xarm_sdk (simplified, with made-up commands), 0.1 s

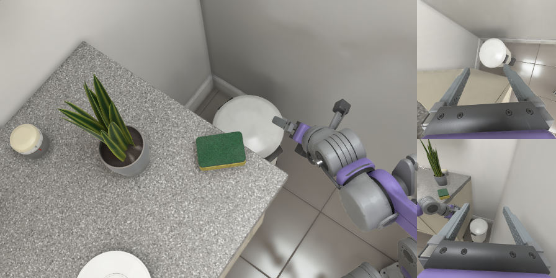R 446 -127 1100, 76 55 -34, 59 -81 0, 80. L 527 138 775, 57 -7 -82, -68 -60 -42, 80. Camera 273 413 1665, 35 -10 -93, -47 -88 -9
right.set_servo_cartesian([445.9, -126.5, 1099.9, 179.3, -70.2, 36.6])
right.set_gripper_position(850)
left.set_servo_cartesian([527.4, 138.0, 774.9, -152.9, -22.6, -59.7])
left.set_gripper_position(850)

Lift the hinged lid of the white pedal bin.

right.set_servo_cartesian([446.0, -126.5, 1099.8, 179.4, -70.2, 36.6])
left.set_servo_cartesian([539.8, 129.1, 722.1, -152.4, -19.8, -63.2])
